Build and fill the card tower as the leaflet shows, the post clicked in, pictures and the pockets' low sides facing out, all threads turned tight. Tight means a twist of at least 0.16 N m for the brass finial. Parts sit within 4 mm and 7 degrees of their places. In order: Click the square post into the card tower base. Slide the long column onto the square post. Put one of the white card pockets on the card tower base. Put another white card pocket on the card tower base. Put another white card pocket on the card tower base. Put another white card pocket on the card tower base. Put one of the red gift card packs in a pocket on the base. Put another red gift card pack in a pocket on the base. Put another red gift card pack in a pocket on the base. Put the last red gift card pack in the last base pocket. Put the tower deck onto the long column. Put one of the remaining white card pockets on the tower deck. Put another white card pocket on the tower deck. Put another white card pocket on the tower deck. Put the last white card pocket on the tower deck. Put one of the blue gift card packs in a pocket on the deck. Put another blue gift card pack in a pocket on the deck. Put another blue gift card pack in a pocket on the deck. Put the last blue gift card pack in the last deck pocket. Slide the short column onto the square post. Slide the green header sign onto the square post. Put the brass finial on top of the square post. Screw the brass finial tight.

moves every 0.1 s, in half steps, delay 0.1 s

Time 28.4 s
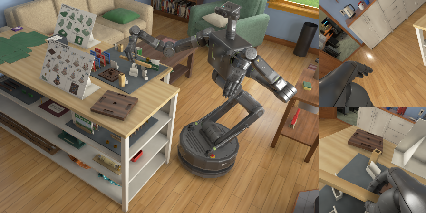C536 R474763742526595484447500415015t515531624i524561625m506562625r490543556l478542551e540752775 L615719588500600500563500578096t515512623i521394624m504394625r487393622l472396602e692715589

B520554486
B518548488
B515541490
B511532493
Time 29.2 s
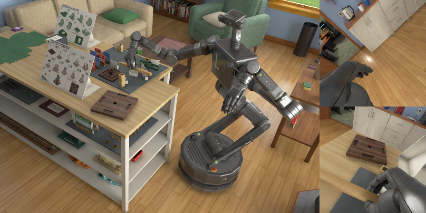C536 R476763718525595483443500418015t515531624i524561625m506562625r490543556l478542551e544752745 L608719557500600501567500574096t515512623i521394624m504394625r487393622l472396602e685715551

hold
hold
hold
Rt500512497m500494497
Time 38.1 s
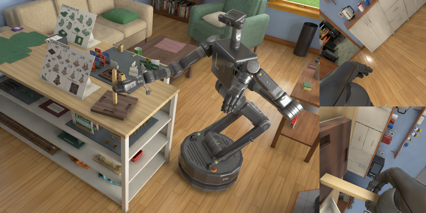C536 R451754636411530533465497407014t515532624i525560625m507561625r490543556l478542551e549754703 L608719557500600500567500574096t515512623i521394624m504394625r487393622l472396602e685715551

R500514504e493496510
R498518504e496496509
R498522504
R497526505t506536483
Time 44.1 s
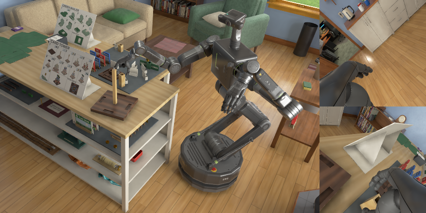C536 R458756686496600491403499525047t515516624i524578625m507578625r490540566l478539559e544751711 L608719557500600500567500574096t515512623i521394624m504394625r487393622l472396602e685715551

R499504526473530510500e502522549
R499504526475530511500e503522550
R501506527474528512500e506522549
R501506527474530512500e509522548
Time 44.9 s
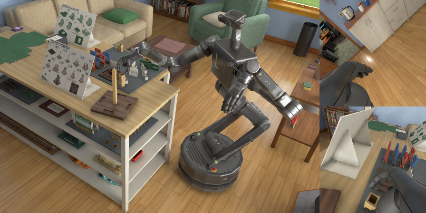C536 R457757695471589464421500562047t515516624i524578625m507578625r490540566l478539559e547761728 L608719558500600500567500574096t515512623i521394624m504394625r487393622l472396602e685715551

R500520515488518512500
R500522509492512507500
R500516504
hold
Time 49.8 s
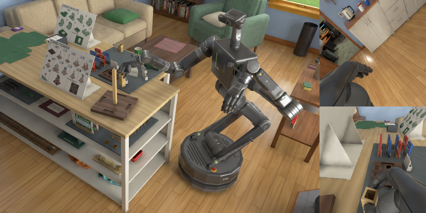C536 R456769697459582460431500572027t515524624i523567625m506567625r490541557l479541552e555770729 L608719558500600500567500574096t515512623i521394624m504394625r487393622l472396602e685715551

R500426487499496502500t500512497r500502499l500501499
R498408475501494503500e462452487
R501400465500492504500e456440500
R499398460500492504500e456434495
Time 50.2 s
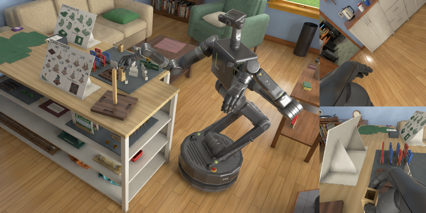C536 R456752693459581459428499570027t515524624i523567625m506567625r490543556l478542551e550764727 L608719557500600500567500574096t515512623i521394624m504394625r487393622l472396602e685715551

R498398457500490504500e461432484
R498402451500488504500e463428485
R499400449499488506500e465424484
R499404449497488505500e469420486
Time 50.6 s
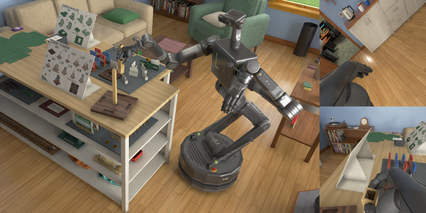C536 R456731684459580456424496565027t515524624i523567625m506567625r490543556l478542551e542750725 L608719557500600500567500574096t515512623i521394624m504394625r487393622l472396602e685715551

R498404446497488505500e472418485
R498408442499486506500e475412488
R498412437499486506500e484416477
R498416428498484508500e492424461
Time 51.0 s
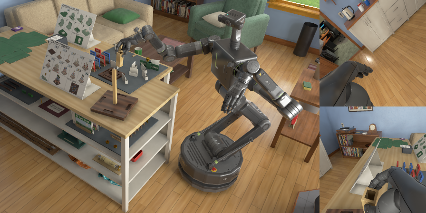C536 R455712672460578453419493558027t515524624i523567625m506567625r490543556l478542551e536734722 L608719557500600500567500574096t515512623i521394624m504394625r487393622l472396602e685715551

R498426422497482507500e498434451
R499440411498480510500e505444447
R496450408498480510500e511448448
R497466411496480509500
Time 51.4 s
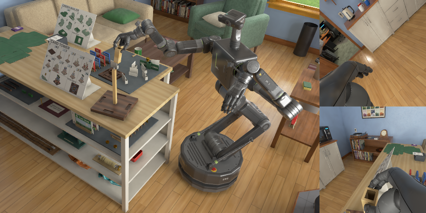C536 R455698656462576447413489548027t515524624i523567625m506567625r490543556l478542551e535720713 L608719557500600500567500574096t515512623i521394624m504394625r487393622l472396602e685715551

R496482421496482509500
R497500444497486507500
R499512469497492505500
R499512488
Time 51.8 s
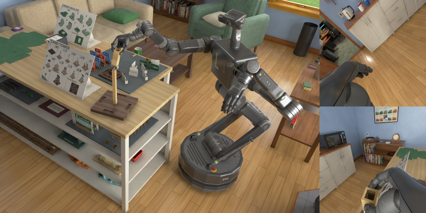C536 R454695641465573441408486538027t514524624i523567625m506567625r490543556l478542551e538714705 L608719557500600500567500574096t515512623i521394624m504394625r487393622l472396602e685715551

hold
R501504503
hold
hold
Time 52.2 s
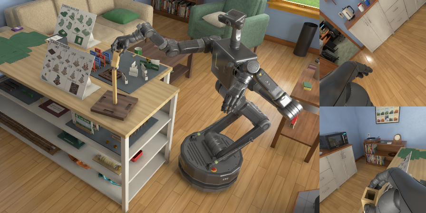C536 R454696640464572441408485537027t514524624i523567625m506567625r490543556l478542551e538715704 L608719557500600500567500574096t515512623i521394624m504394625r487393622l472396602e685715551

R501514503498502499500
R501524503496502500500
R501528503496502500500
R499520502
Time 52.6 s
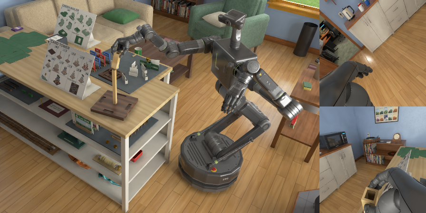C536 R454698640464572440409486538027t514524624i523567625m506567625r490543556l478542551e538718704 L608719557500600500567500574096t515512623i521394624m504394625r487393622l472396602e685715551

R499514502
R499510502
R499506502t502512497
R497502501
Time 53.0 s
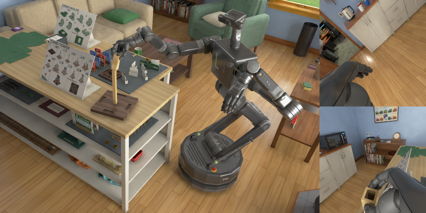C536 R454701640464571439409486539027t515524624i523567625m506567625r490543556l478542551e538720705 L608719557500600500567500574096t515512623i521394624m504394625r487393622l472396602e685715551

R496502500
R494500499501500498500
R490500498503500493500
R488500497506498487500
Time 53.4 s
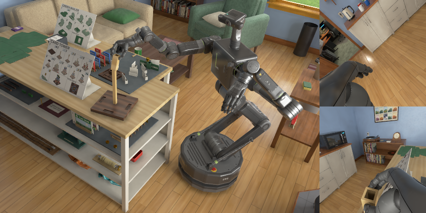C536 R453702640464571440409486539027t515524624i523567625m506567625r490543556l478542551e538720704 L608719557500600500567500574096t515512623i521394624m504394625r487393622l472396602e685715551

R487500494508498484500
R486502496508500482500e514426478
R485502493508500482500e523408473
R487504499508500484500
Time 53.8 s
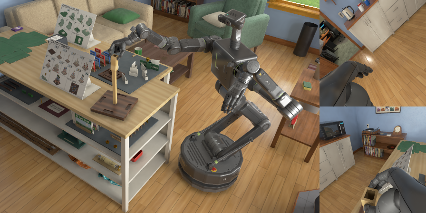C536 R451702638473578444407495537027t515524624i523567625m506567625r490543556l478542551e540708700 L608719557500600500567500574096t515512623i521394624m504394625r487393622l472396602e685715551

R495506502
R498510504
hold
hold
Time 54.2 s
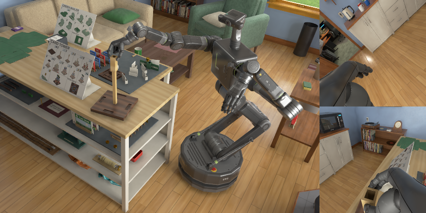C536 R450703638478581446407500537027t515525624i523567625m506567625r490543556l478542551e543697696 L608719557500600500567500574096t515512623i521394624m504394625r487393622l472396602e685715551

hold
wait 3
R502502505
hold
hold
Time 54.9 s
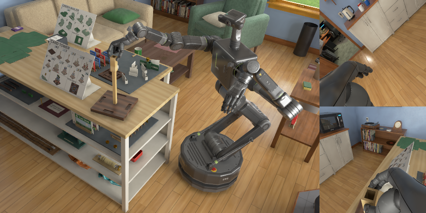C536 R450703638478581446407499537027t515524624i523567625m506567625r490543556l478542551e543698697 L608719557500600500567500574096t515512623i521394624m504394625r487393622l472396602e685715551

hold
R501510503498500499500
R503524503e486524516
R503544503e480540528
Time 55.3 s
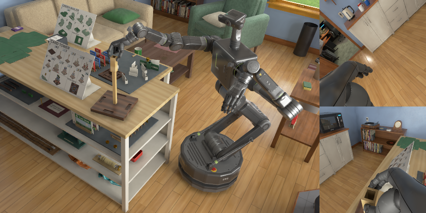C536 R450704638478581445407500537027t515524624i523567625m506567625r490543556l478542551e542699697 L608719557500600500567500574096t515512623i521394624m504394625r487393622l472396602e685715551

R501560503e481548533
R501580503e479560532
R502590501
R501596503t500512498i500493498
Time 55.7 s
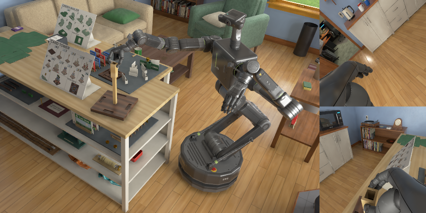C536 R450717638478581445407500537027t515525624i523567625m506567625r490543556l478542551e538709703 L608719557500600500567500574096t515512623i521394624m504394625r487393622l472396602e685715551

R501596503
R501598503
R502598501
R502598501
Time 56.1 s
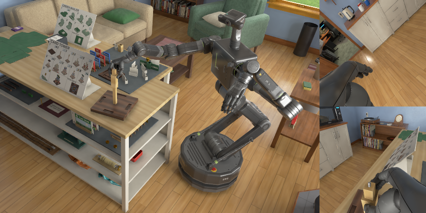C536 R450733638478581445407500537027t515525624i524567625m506567625r490543556l478542551e537723707 L608719557500600500567500574096t515512623i521394624m504394625r487393622l472396602e685715551

R502594501
R501590503
R501580503
R501562503
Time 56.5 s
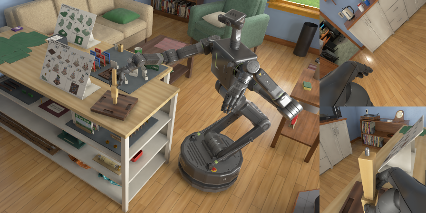C536 R450754638478581445407500537027t515525624i524567625m506567625r490543556l478542551e539734709 L608719557500600500567500574096t515512623i521394624m504394625r487393622l472396602e685715551

R500544500
R500528500
R502522501t502512497
R501516503
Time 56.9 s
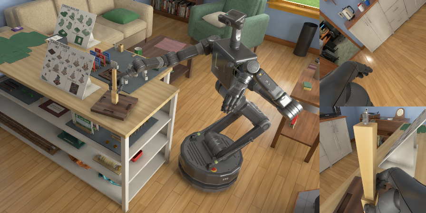C536 R450762638478581445407500537027t515525624i524567625m506567625r490543556l478542551e540739709 L608719557500600500567500574096t515512623i521394624m504394625r487393622l472396602e685715551

R501512503e498498504
R501508503e497498503
Re498498504
hold
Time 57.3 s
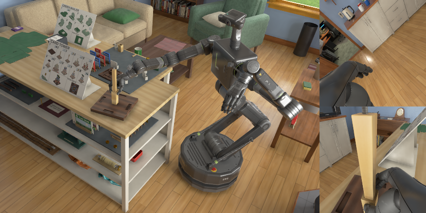C536 R450764638478581445407500537027t515525624i524567625m506567625r490543556l478542551e540739710 L608719557500600500567500574096t515512623i521394624m504394625r487393622l472396602e685715551

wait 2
R500502500t501509499i499495499m500495499
Rt500503500i500498500m500498500
Rt500499500i500501500m500501500
Ri500501500m500501500
Rt500498500i500502500m500502500
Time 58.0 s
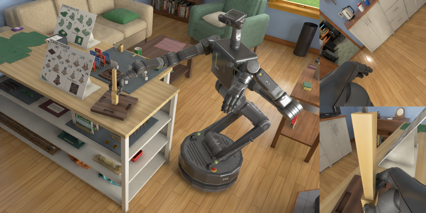C536 R450764638478581445407500537029t515524624i524568626m507568625r490543556l478542551e540739710 L608719557500600500567500574096t515512623i521394624m504394625r487393622l472396602e685715551

Rt500498500i500502500m500502500
Rt500495500i500506500m500506500r500499501l500499501
Ri500506500m500506500r500499502
Rr500498506l500499504
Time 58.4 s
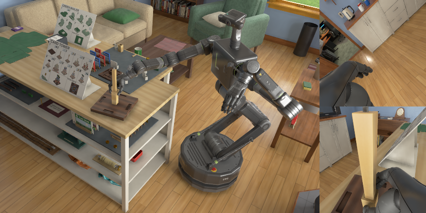C536 R450764638478581445407500537038t515520624i524573626m507573625r490542556l478542551e540739710 L608719557500600500567500574096t515512623i521394624m504394625r487393622l472396602e685715551

Rt500498500r500499504l501497505
Ri499501500l501498506
Rr500498503
R502500505r500498503
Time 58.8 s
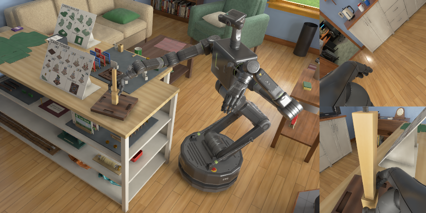C536 R450764638478581445407500537043t515517624i524576626m507576626r490541561l479539557e540739710 L608719557500600500567500574096t515512623i521394624m504394625r487393622l472396602e685715551

R509500519r500499503l500500502
R513502539503498499500
R516502560508492497500r500501501
R514502575516486494500t500503500i500497500m500497500r500501502
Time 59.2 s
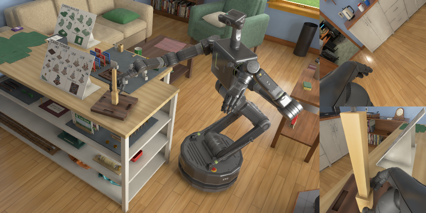C536 R451764643479581446407500537044t515517624i523576626m507576626r490539565l478539560e540742714 L608719557500600500567500574096t515512623i521394624m504394625r487393622l472396602e685715551

R511500582523480493500t500509500i500491500m500491500
R508500578526474492500t500512500i500488500m500488500
R507500576530472492500t500508500i500495500m500496500
R505500575532472493500t501504499i500497499m500497499r500500499l501500499
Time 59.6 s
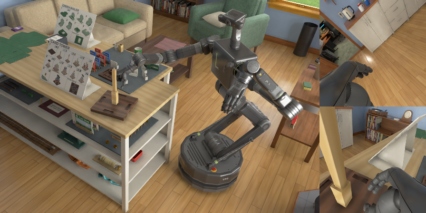C536 R454764658490590457403500522024t515527624i523566626m507566626r490540566l478539560e538743726 L608719557500600500567500574096t515512623i521394624m504394625r487393622l472396602e685715551

R504500572531472494500t500501500i500497500m500497500r499500500l501500500e491474544
R503500570530472496500t500499500i500499500m500499500r499500500
R505500571531472499500t500504499i500498499m500498499r500500499l500500499
R505500571531472499500t500501500i500498500m500498500r501500500l500501500
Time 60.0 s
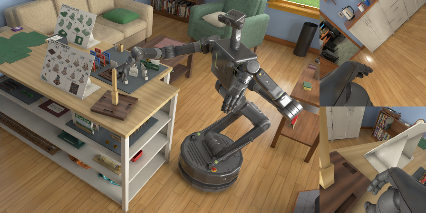C536 R455764673499597477400500504021t515528624i523564625m507564625r490540566l479539560e537739735 L608719557500600500567500574096t515512623i521394624m504394625r487393622l472396602e685715551

R505502571530474501500t500501500i500499500m500499500l500501500
R506502569531474503500t500505499i500497499m499497499r500500499l500500499
R508504570531472503500t500500501i500499500m500499500r499500500l500499500
R508504570531472505500t500501500m500499500
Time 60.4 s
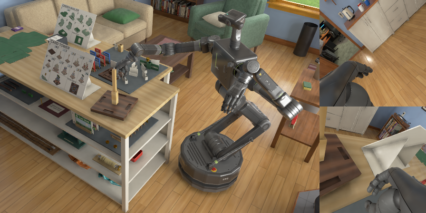C536 R456764688500600498401499485014t515532623i523561624m506562624r490540565l479539559e537737743 L608719558500600500567500574096t515512623i521394624m504394625r487393622l472396602e685715551

R508506570530472507500t500504499i500498500m500497500r500500499l500500499
R509510568529474509500t500500501i500501500m500501500r500500501l500500501
R508512563527476508500t500498501
R507512556524478509500t500497501
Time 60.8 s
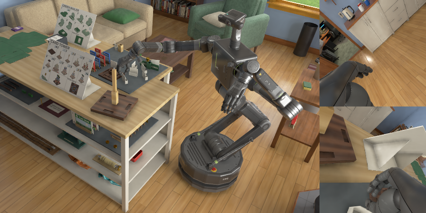C536 R457765702493598518406500467013t515533624i523561625m506561625r490540566l478539559e539736753 L608719558500600500567500574096t515512623i521394624m504394625r487393622l472396602e685715551

R505518542517484506500
R503522528512490503500
R501516512
R500506504502498501500
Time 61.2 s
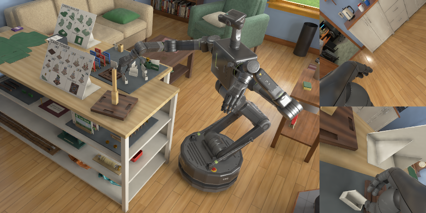C536 R458768710487595528410500457016t515531625i523563625m506563625r490540566l478539560e542737760 L608719558500600500567500574096t515512623i521394624m504394625r487393622l472396602e685715551

hold
R500502500
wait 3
R500502500
hold
hold
R500512500
R500522500
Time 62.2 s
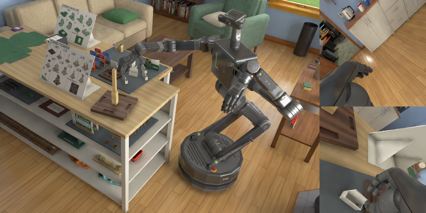C536 R458769710487595528410500457016t515531625i523563625m506563625r490540566l478539560e542737760 L608719558500600500567500574096t515512623i521394624m504394625r487393622l472396602e685715551

R500534500e503506503
R500536500
R499532502
R499526502
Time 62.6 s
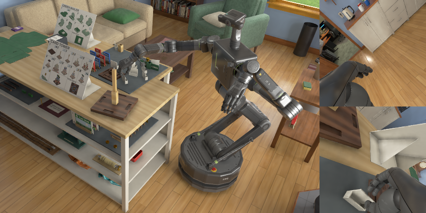C536 R458774710487595528410500457016t515531625i523563625m506563625r490540566l478539560e542739760 L608719558500600500567500574096t515512623i521394624m504394625r487393622l472396602e685715551

hold
R500508500
hold
Rt500506499i500496500m500496500
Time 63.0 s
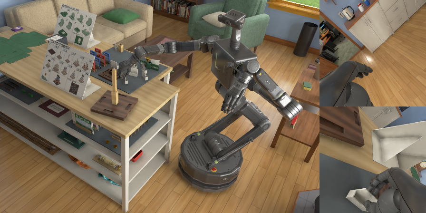C536 R458777710487595528410500457016t515531625i523563625m506563625r490540566l478539560e543740760 L608719558500600500567500574096t515512623i521394624m504394625r487393622l472396602e685715551

Rt500506499
Rt500505500i500496500m500496500
Rt500503500i500496500m500496500
Rt500503500i500496500m500496500
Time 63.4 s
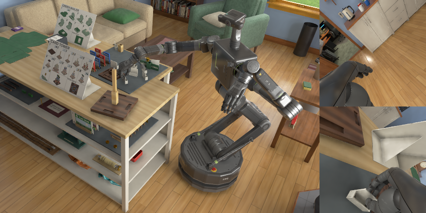C536 R458777710487595528410500457007t515537624i523558625m506558625r490540566l478539560e543740760 L608719558500600500567500574096t515512623i521394624m504394625r487393622l472396602e685715551

Rt500504500i500495500m500496500
Ri500495500m500495500
Rt500499500m500495500
Rt500503499i499499499m500499499r500500499l501500499
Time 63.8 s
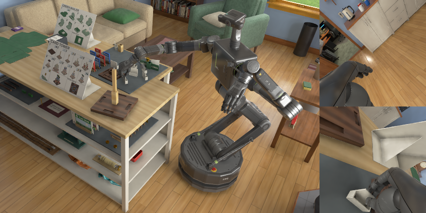C536 R458777710487595528410500457000t515538625i524554626m507554626r490540566l478539560e543740760 L608719558500600500567500574096t515512623i521394624m504394625r487393622l472396602e685715551

Rt501509496i499498498m499499498r500500497l501501498
Rt501514495i499497498m499498498l501500497
Rt501511496m500496498r500500497l501500497
Ri499495498r500500497l501500497
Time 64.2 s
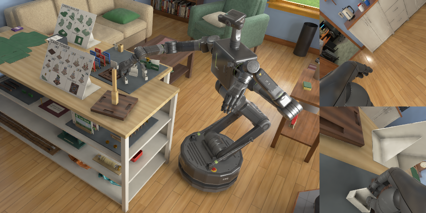C536 R458777710487595528410500457000t515540623i523554625m506554625r490540564l479539558e543740760 L608719558500600500567500574096t515512623i521394624m504394625r487393622l472396602e685715551

Rt501509497r500500497
Rr500500497l500500498
hold
Rr500501497l500500498
hold
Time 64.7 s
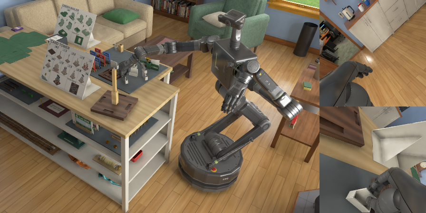C536 R458777710487595528410500457000t515540624i523554625m507554625r490540559l479539554e543740760 L608719558500600500567500574096t515512623i521394624m504394625r487393622l472396602e685715551

hold
R503490495499496502500r500501498l500501498
R502478486498492504500
R503472470499486506500
R503476455498478510500r500502499l500501499
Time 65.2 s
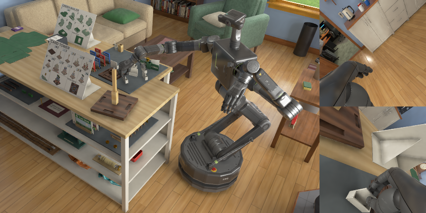C536 R458775709485595527411499455000t515540624i523554625m507554625r490541557l478540552e543740760 L608719558500600500567500574096t515512623i521394624m504394625r487393622l472396602e685715551

R506480439497472512500
R507484433496468514500
R507486428496466514500
R507488428493466515500
